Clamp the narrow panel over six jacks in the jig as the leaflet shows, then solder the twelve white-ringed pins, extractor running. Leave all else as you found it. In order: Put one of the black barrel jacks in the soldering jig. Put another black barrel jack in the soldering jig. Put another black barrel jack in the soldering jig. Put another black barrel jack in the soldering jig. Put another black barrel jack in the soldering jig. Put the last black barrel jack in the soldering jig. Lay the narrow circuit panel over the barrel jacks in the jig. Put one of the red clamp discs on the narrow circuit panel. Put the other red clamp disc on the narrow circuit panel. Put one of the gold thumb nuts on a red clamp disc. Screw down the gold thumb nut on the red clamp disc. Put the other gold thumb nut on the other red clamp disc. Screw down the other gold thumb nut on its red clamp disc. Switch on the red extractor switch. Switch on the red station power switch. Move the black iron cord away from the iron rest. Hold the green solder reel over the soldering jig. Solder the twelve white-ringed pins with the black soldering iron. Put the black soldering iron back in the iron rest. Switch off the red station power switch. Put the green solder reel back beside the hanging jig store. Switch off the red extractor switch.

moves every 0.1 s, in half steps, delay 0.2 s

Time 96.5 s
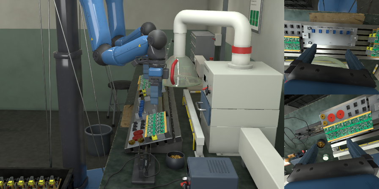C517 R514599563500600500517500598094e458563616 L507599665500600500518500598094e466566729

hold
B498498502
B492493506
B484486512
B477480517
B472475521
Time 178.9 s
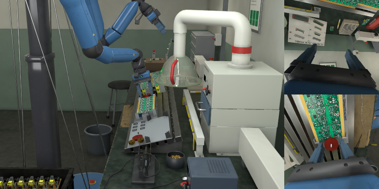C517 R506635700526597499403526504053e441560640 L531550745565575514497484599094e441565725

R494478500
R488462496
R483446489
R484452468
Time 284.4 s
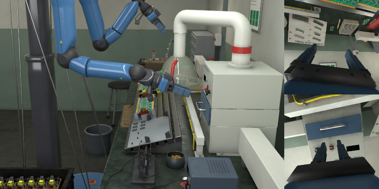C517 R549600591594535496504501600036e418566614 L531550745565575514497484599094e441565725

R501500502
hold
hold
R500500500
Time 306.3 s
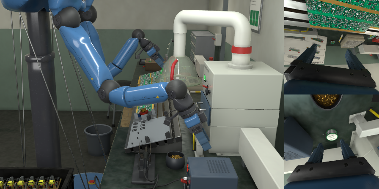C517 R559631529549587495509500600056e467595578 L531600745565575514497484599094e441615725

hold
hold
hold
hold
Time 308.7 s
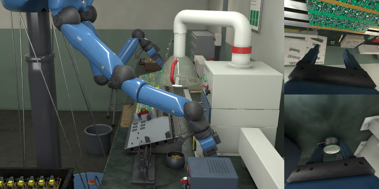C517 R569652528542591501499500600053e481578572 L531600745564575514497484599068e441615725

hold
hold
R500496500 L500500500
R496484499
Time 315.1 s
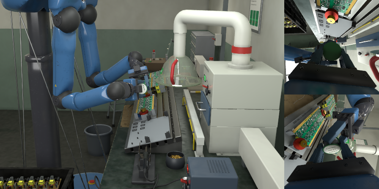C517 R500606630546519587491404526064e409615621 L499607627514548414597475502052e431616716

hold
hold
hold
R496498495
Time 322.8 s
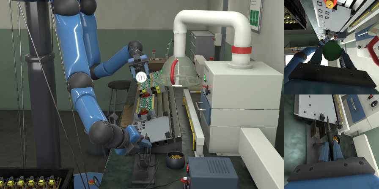C517 R504628523561548563564423497015e441581558 L499591627515548414597475502052e432602715

R498458501e500460500 L501458502e498460501
R500458500e500460500 L499458503497500499500e498460501
R501458502e500460500 L498458501e498460501
R501460502e500460500 L498460501e500460500
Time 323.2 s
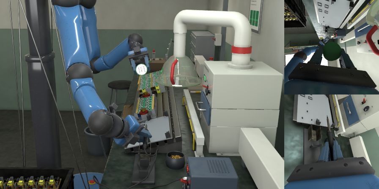C517 R504619523561548563564423497015e441572558 L499582627515548413597475502052e432593715

R498462501e500460500 L500460500e500460500
R498462501e500460500 L500460500e500460500
R500458500e500458500 L498458501e500460500
R500458500e500458500 L498458501e500460500
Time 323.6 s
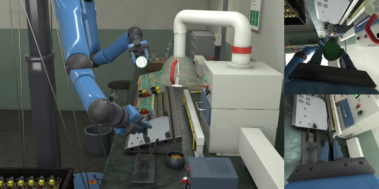C517 R504609523561548563564423497015e441563558 L499572627515548413597475503052e432584716

R500464500e501458497 L499464503e498460501
R498476501e501458496 L501474502e495464504
R498488501e501476497 L500488500e496480501
hold
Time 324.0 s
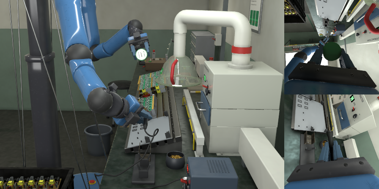C517 R504603523561548563564423497015e441554558 L499566627515548413597475502052e431575716

R500498500 L498498501
hold
hold
L498496501500500500500
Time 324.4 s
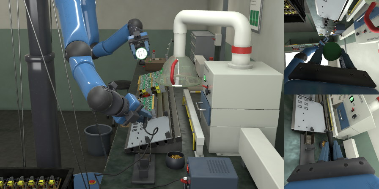C517 R504603523561548563564423497015e441553558 L499565627515548413597475503052e431575716

L499498503
R510494503497500503500 L494504513502500499500
R524488508493500509500 L489512527504500501500
R549478518486500516500 L476524558506500500500
R572470529481502524500 L465538585511500500500
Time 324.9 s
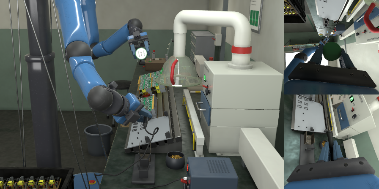C517 R506602523560550563566425498015e442554560 L498566628515549414597475502052e429575717

R584464544476504528500 L458546602513500500500
R583464559473508527500 L454550608513500500500
R574470575475512524500 L452552609513500500500
R560480589478516523500 L452552609515500499500
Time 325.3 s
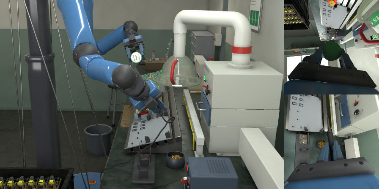C517 R522596531550569552578438507015e450558570 L491575647515556418597475500052e412574726

R539492601482518519500 L454554608515500499500
R520504608485520518500 L460558606515500501500
R502514612489518517500 L482572596513500502500
R488520613491516516500 L508588580511500500500
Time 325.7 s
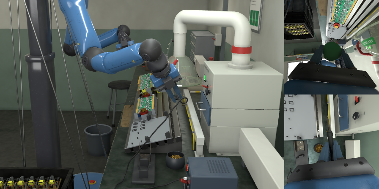C517 R533593552542584533588454506015e451565586 L480587671515563424597474498052e393570723

R477526613492514513500 L534596558
R469528609494514513500 L554596538
R462528607496512512500 L556586525
R453528606496510512500 L549570518502500499500
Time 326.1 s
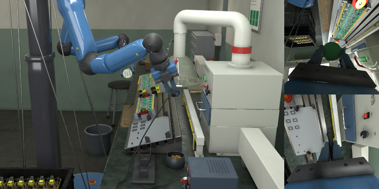C517 R529597576536591521593464497015e441572602 L483606686515568428597475496052e398572717

R446526603493508511500 L534548511
R441522600493506511500 L520528508
R434520599495504508500 L508514504
R430518595494504506500
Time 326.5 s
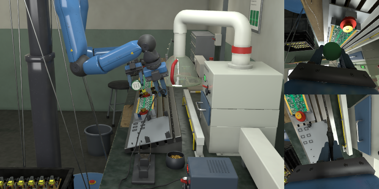C517 R517604602528595513596473491015e427575612 L493621690514568428597475496052e406574718

R426516590494502506500
R421512588493500505500
R415508584492498503500
R412506579491496499500
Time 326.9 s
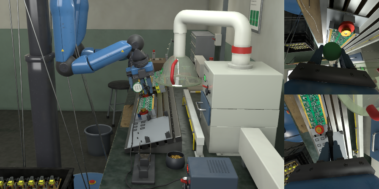C517 R501608622524597507597477490015e410575613 L494622690515568428597475496052e407574718

R419508576493496498500
R429512579495496498500
R457524588497496497500
R489538598497496499500
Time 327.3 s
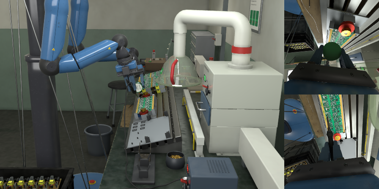C517 R484609637525597502597475494015e399572603 L494621690515568428597475496052e407574718

R507540591
R513536578
R512524555 L501498502
R508514533
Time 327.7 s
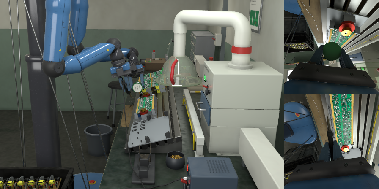C517 R482618658526596500596474496015e409574604 L494622690515568428597475496052e407574718

R503506514
R499502504
hold
hold
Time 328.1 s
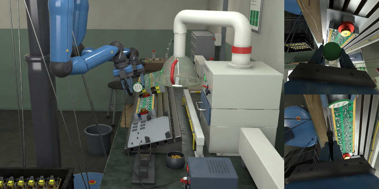C517 R483620663526597500596474496015e412575606 L494621690515568428597475496052e407574718

hold
hold
hold
hold
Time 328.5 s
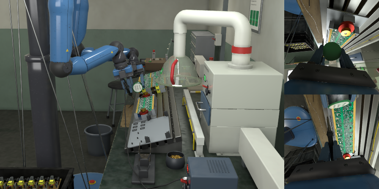C517 R483620663526597500596474496015e412575606 L494621690515568428597475496052e407574718

hold
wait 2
R513498506 L510504503
R526496512 L520510503499500498500
R535494519 L529518504501500496500
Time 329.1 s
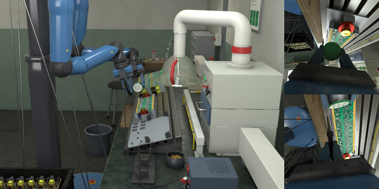C517 R483620663526597500596474496015e413575607 L494622690515568428597475496052e408574719

R538496522500502500500 L531522504
R530504517 L522520501
R514510510 L508514499499500498500
R503508503 L499506498
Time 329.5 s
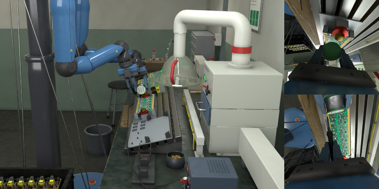C517 R491619667526597500596474495015e419575613 L500626691516568428596473496052e413575720

L497500499
hold
hold
hold
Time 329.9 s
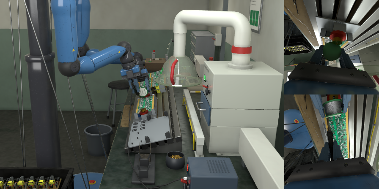C517 R492621668526597500596474495015e419575613 L500628690516568428596472496052e413575720

hold
hold
hold
hold
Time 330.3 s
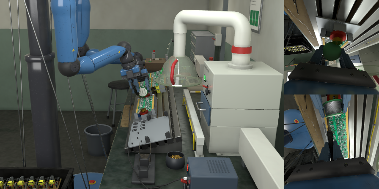C517 R492621668526597500596474495015e419575613 L501628690516568428596472496052e413575720

R501504502 L502502499
R501508504 L503504501
L503502501
hold
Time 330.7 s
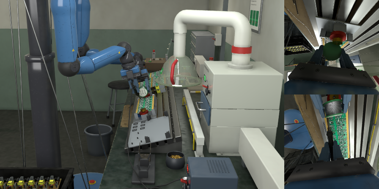C517 R492622668526597501596474495015e419575613 L501628690516568428596472496052e414575720

hold
hold
hold
R501502497 L499498498
L499500496
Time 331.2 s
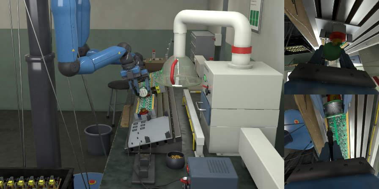C517 R492622668526596501596474495015e419575613 L501628690516568428596472496052e414575720

R501502497 L501500496
L501498496
hold
L499498498
